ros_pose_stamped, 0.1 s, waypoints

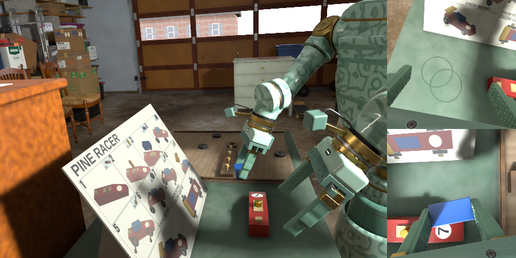R 568 -40 826, 37 -13 -92, -35 -94 -1, 54. L 644 251 897, 56 -36 -75, -55 -84 0, 110. Base. Camera 939 605 1175, -34 -89 -30, -93 37 -6
right_pose: {position: {x: 0.5681, y: -0.0399, z: 0.8257}, orientation: {x: 0.965, y: -0.174, z: 0.195, w: 0.030}}
right_gripper: {position: 0.0542}
left_pose: {position: {x: 0.6442, y: 0.2508, z: 0.8965}, orientation: {x: 0.896, y: -0.266, z: 0.340, w: 0.101}}
left_gripper: {position: 0.1100}
base: {forward: 0.0000, left: 0.0000, turn_left: 0.000}

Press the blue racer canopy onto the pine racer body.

right_pose: {position: {x: 0.5525, y: 0.0684, z: 0.8126}, orientation: {x: 0.943, y: -0.268, z: 0.190, w: 0.045}}
right_gripper: {position: 0.0442}
left_pose: {position: {x: 0.6437, y: 0.2506, z: 0.8961}, orientation: {x: 0.896, y: -0.266, z: 0.340, w: 0.102}}
base: {forward: -0.0001, left: -0.0002, turn_left: 0.001}
